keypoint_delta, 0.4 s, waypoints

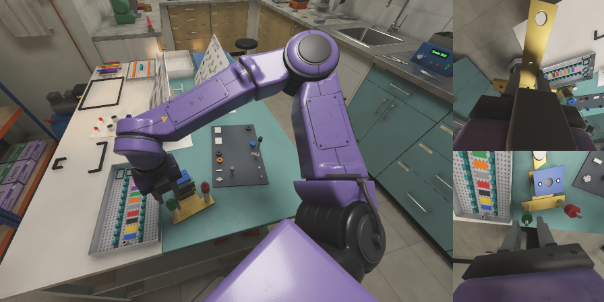R -159 442 233, 0 100 0, 85 0 53, 34. L -546 285 78, 0 100 0, 33 0 94, 34. Base. Head -40 49. Camera 600, 0 75 66, 100 0 0

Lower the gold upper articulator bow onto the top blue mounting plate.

R553480588524500481481499520 L501499500497500492502500507 B500500500 E500500
